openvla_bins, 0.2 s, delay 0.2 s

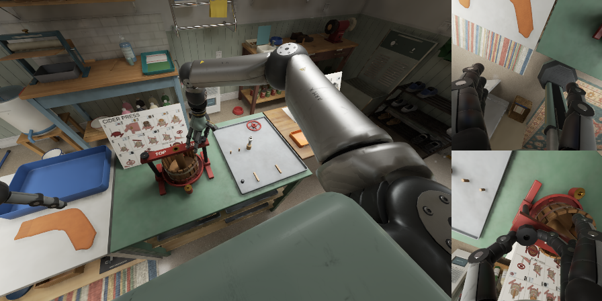R -112 -59 730, -2 63 78, -57 63 -53, 26, tips 0 -23 144, 23 78 145, 0 21 146, -23 78 145. L -481 162 341, -18 70 69, 77 -34 54, 126, tips 0 76 145, 23 -74 147, 0 -74 147, -23 -74 147. Base. Head -24 52. Camera 1594, 1 -61 -79

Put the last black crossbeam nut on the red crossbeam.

127 128 129 127 178 196 24 128 128 128 128 128 128 128 128 128 128 128 128 128 128 128 128 128 128 255 128 128 128 128 128 128 128 128 128 128 128 128 128 128 128 128 128
